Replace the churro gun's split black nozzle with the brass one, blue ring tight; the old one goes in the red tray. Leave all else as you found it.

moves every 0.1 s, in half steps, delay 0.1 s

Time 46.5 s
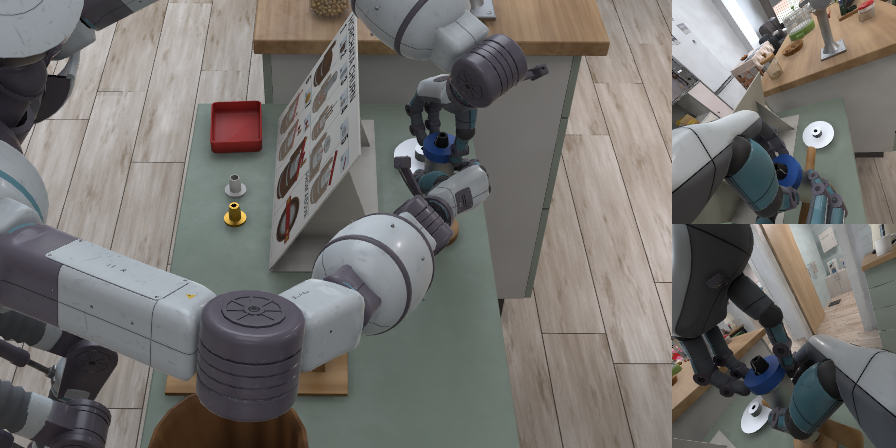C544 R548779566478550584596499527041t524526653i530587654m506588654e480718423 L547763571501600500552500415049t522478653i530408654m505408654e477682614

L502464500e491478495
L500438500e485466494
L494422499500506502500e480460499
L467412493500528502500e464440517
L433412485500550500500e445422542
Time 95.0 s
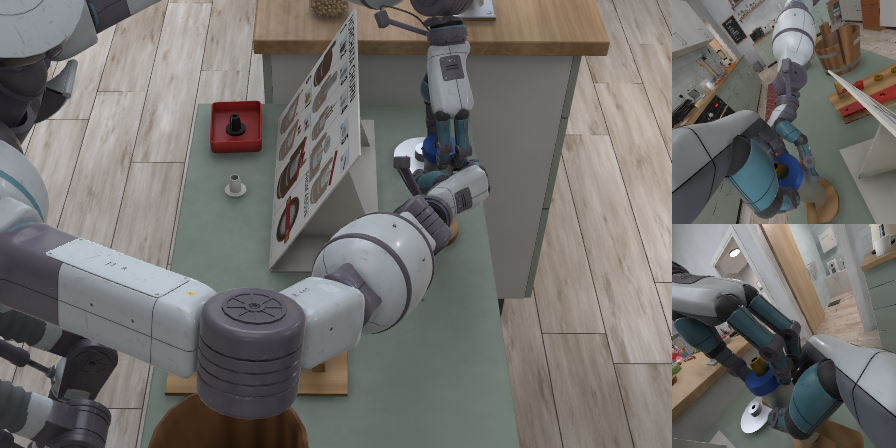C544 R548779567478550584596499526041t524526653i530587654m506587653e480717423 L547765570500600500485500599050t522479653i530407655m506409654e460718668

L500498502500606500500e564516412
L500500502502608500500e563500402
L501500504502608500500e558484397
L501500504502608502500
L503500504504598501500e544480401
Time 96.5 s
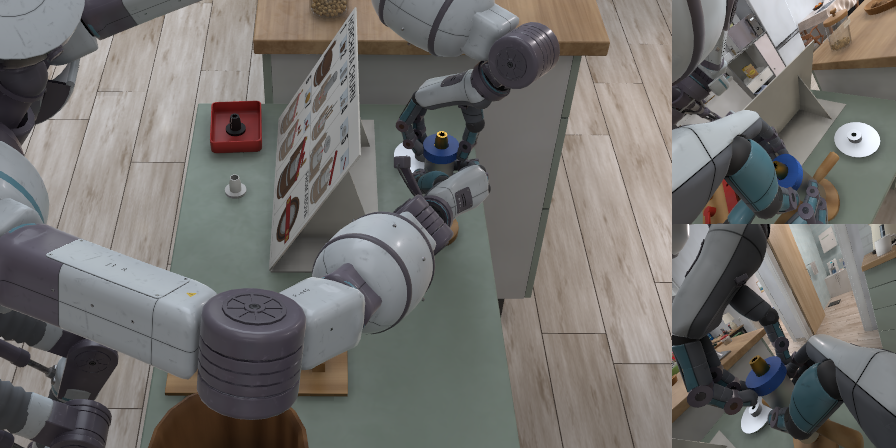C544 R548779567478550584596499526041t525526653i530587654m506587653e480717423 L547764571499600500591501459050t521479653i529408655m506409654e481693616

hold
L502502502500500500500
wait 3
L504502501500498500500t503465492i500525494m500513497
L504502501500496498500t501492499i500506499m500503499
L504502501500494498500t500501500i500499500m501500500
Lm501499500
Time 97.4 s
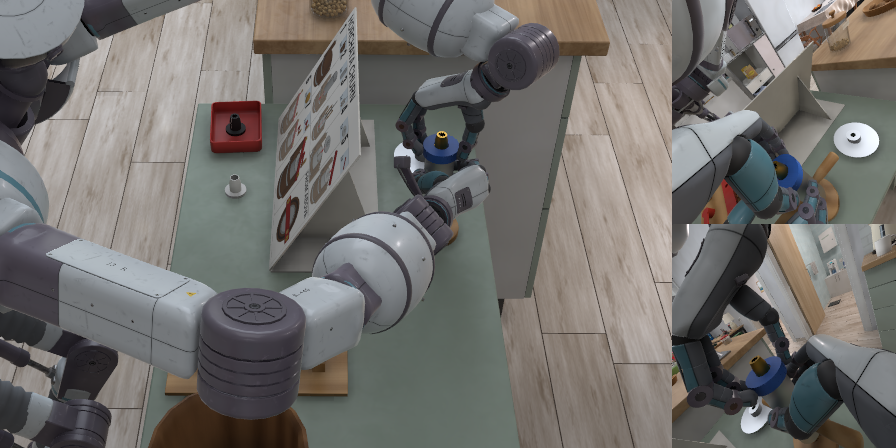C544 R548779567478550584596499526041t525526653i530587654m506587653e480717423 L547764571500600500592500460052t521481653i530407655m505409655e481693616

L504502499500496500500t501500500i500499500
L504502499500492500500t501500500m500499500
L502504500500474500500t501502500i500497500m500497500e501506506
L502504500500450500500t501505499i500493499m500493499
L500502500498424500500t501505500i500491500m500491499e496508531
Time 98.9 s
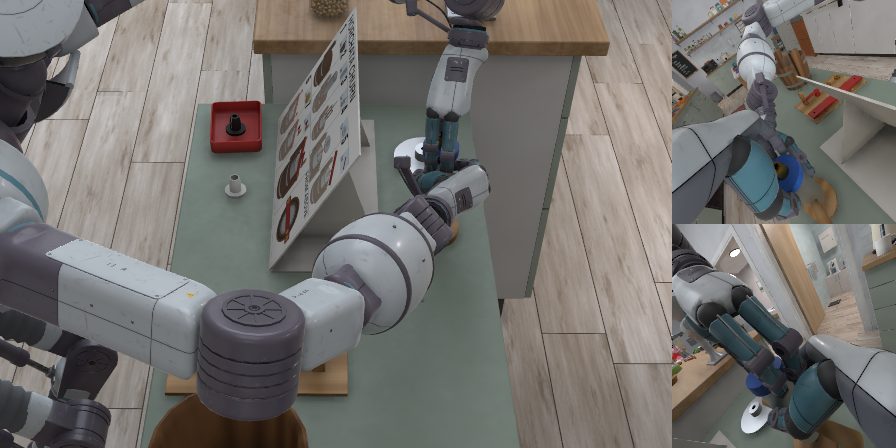C544 R548780567478550584596499527041t525526653i530587654m506587653e480717423 L546764570499600502509498600064t521485653i530399655m506400654e464700658

L504500499496414499500
L502500498498422498500e454406503
L502502498500428498500
L501500496500434498500e467378450
L504504497500436498500
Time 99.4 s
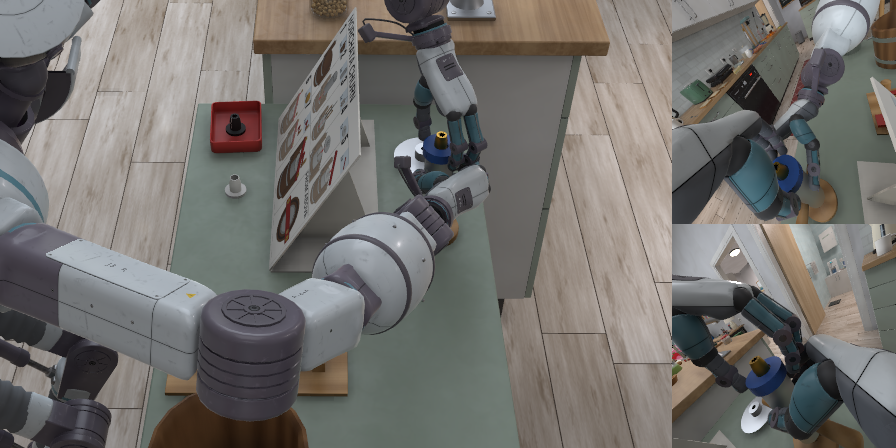C544 R548779567478550584596499527041t524526653i530587654m506587653e480718423 L547764570499600500433499574064t521484653i530399655m506400654e450673660

L502502500500442498500e478402432
L500502500500448500500e489452463
L502504502500452500500e500484484
L504502501502454500500e504490485
L504502497502450500500e510494482
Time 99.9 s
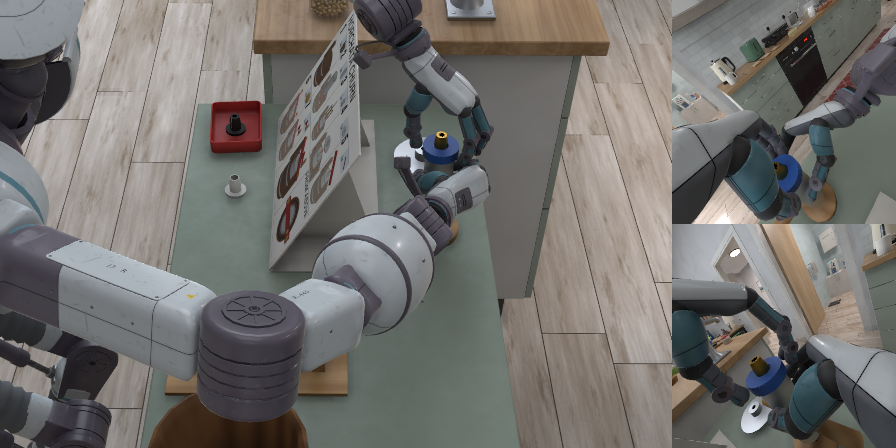C544 R548779567478550584596499527041t524526653i530587654m506587653e480718423 L547764570499600499406500533064t521484653i530399655m506400654e447660650

L504504497502438500500e518512487
L504504499502426500500e531532493
L502504502502416500500e548556493
L504502501502406500500e562572485
L504504499500400502500e575590473
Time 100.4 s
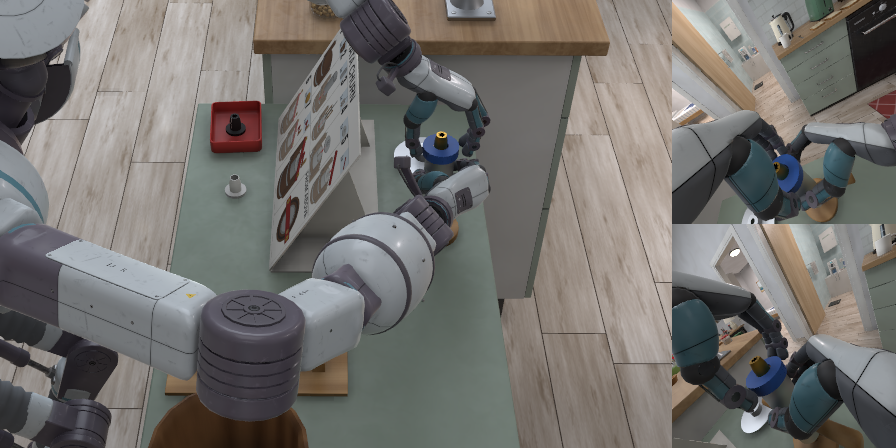C544 R548779567478550584596499527041t524526653i530587654m506587653e480717423 L547764570500600499402500479064t521484653i530399655m506400654e453666648

L504504497500396502500e581596456
L502506500503392504500
L500506500503392504500e557524407
L502504498503404504500e541502409
L502504498503430504500
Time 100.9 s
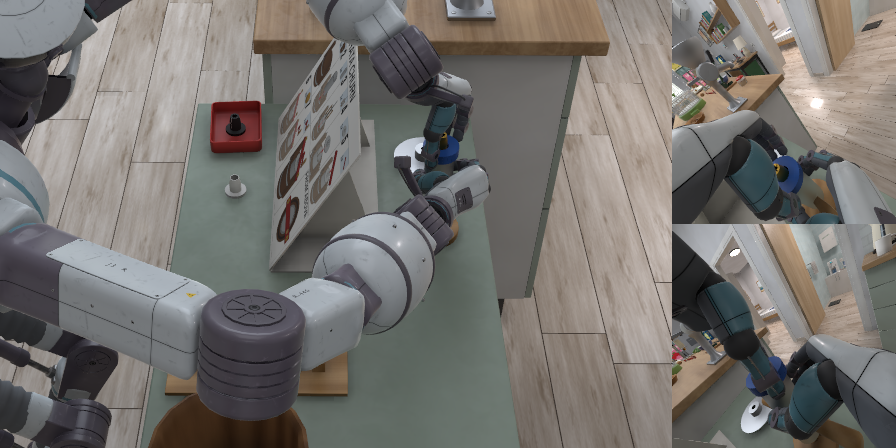C544 R548779567478550584596499527041t524526653i530587654m506587653e480717423 L548764571501600499460499409065t521485653i530399655m506400654e470683636

L500504500503460504500
L500504500503484504500
L500502500500496502500
hold
hold
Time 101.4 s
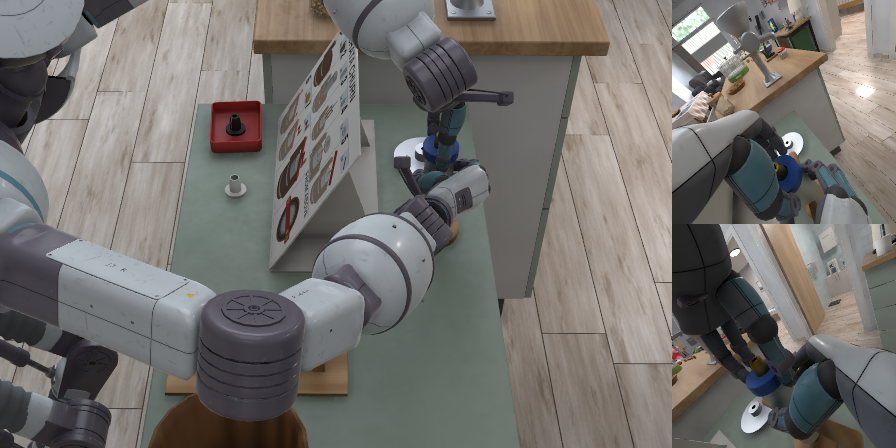C544 R548779567478550584596499527041t524526653i530587654m506587653e480717423 L547764571500600500493500400064t521485653i530399655m506400654e474684628

L502504500500502502500t500497500i500503500m500503500
L502504502500504500500t500495500i500505500m500505500
L502502502500504500500
L502502502500504500500t500501500i500505500m500505500
L502502500500506500500t500501500i500506500m500505500
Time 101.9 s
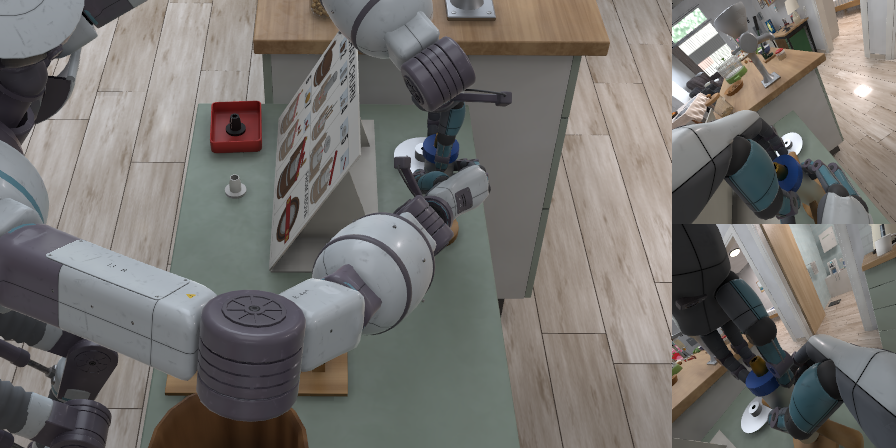C544 R548779567478550584596499527041t524526653i530587654m506587653e480717423 L547764571500600500491500400058t521483653i530403655m506404654e474684628

L502502500500510500500i500506500m500505500
L502502500500526500500i500501500m500505500
L502502500500548500500m500505500e481488535
L502502500500576500500t501481498i500513498m500505499
L502500500500596500500t503461491i500526493m501511496e457492583
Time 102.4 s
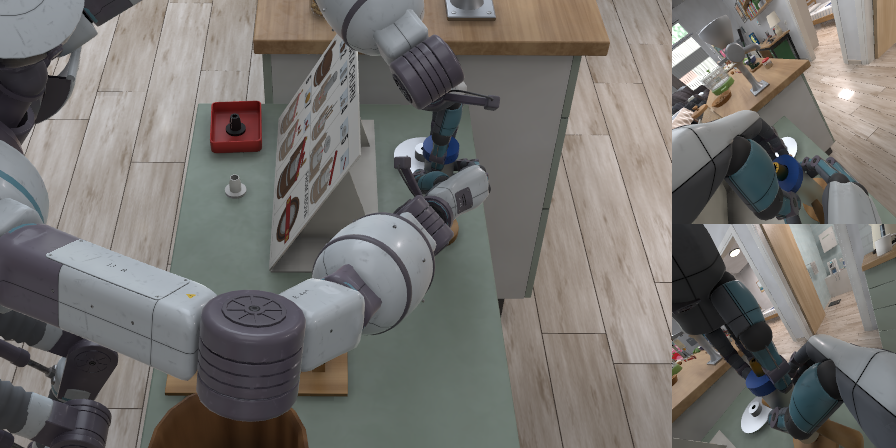C544 R548779567478550584596499527041t524526653i530587654m506587653e480717423 L547764571500600500472500404055t522484653i530407655m505410655e472683632

L502502500498606500500t505447484i500535489m501516494e455522606
L500500500498608498500
L500500500496608499500t504448483i498536488m501519494
L500500500496606499500
L500498500498598498500e453542582
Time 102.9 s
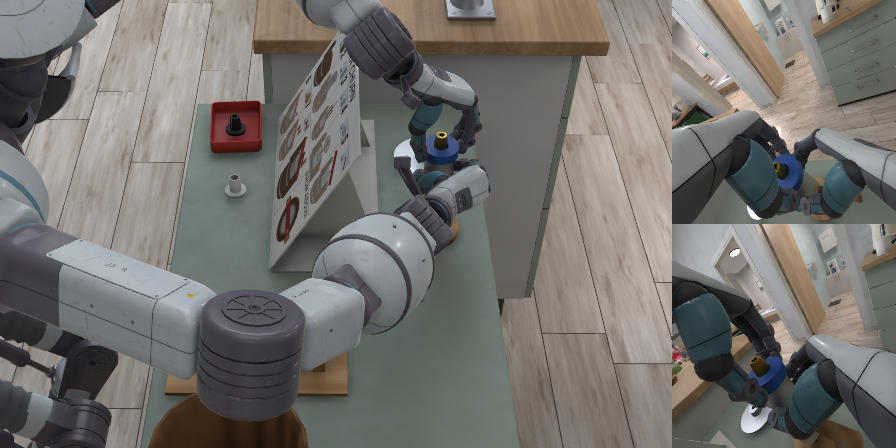C544 R548779567478550584596499527041t524526653i530587654m506587653e480717423 L547765570499600501404500474049t522480653i530409655m506410654e458691661

L500498502498588498500
L500498502496580501500e469532549
L500498502496574501500
L500498502496570501500
L500498502496570501500
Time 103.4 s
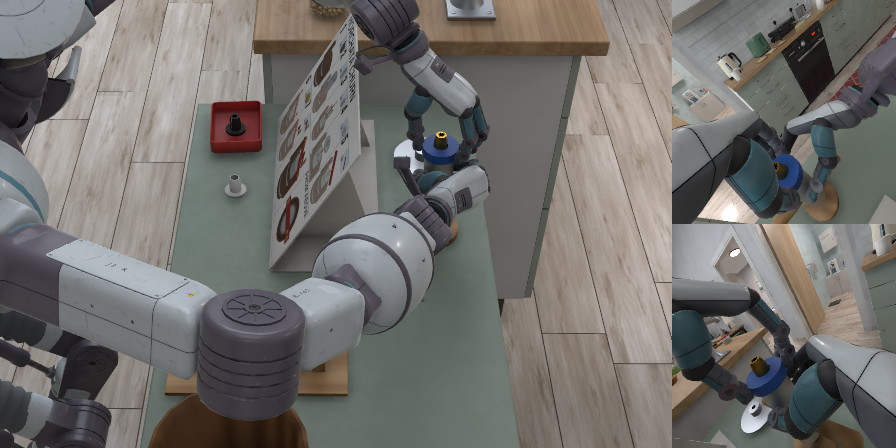C544 R548780567478550584596499526041t525526653i530587654m506587653e480717423 L547765570500600501412500547049t522479653i529408655m505410655e452700671

L500498502498570500500e508562511
L500498502498568500500
L500498502498570502500
L500498502498576502500
L500498502498580502500
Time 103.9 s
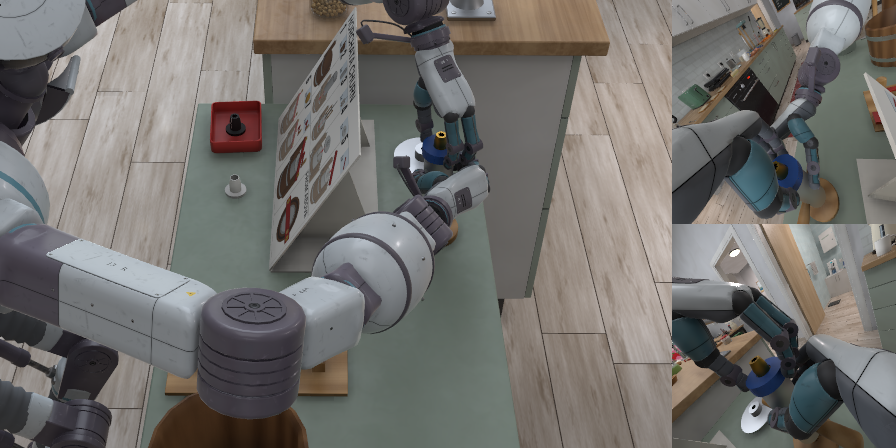C544 R548779567478550584596499526041t525526653i530587654m506587653e480717423 L546765570501600501457499590049t522479653i529408655m505410655e457715670

L501498504498588502500e547538449
L501498504498598502500
L501498504500606502500e564520412
L500500502500608502500e568502397
L502500502502608502500e561486392
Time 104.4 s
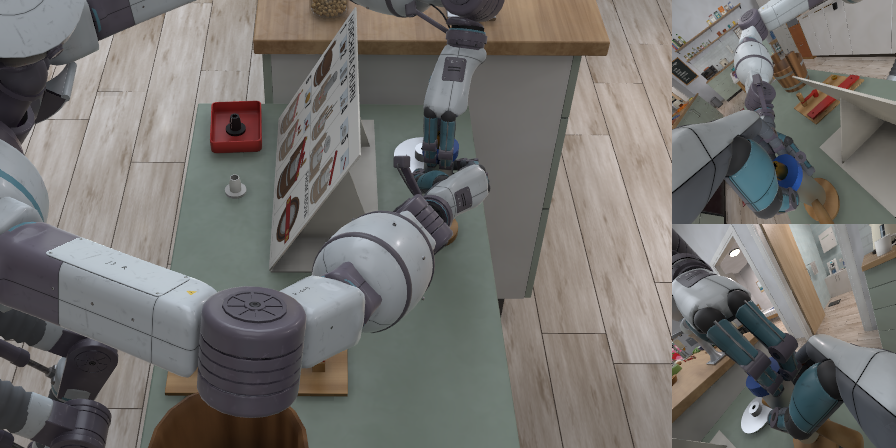C544 R548779567478550584596499526041t525526653i530587654m506587653e480717423 L546765571501600500531500595049t521479653i529409655m505410655e469722657

L503500504502608500500e552482396
L503500504502598500500e543478405
L505500503502582502500e529466421
L504500501504572501500e517442433
L504502501504572499500e511408434
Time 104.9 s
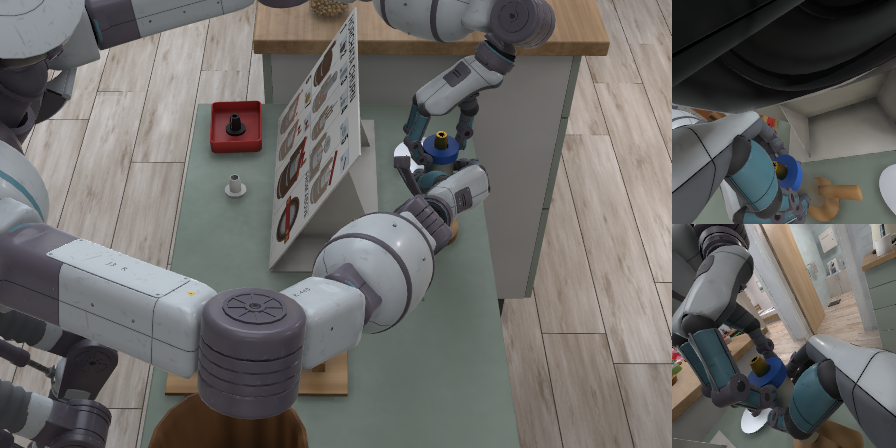C544 R548780567478550584596499526041t525526653i530587654m506587653e480717423 L546765571500600499596501529049t520479653i529409655m505410655e482714630

L504502501502578498500e500388431
L504502501502580498500e495400436
L504502501502566500500e495434450
L506500501502548500500
L504500501502526500500e498482486
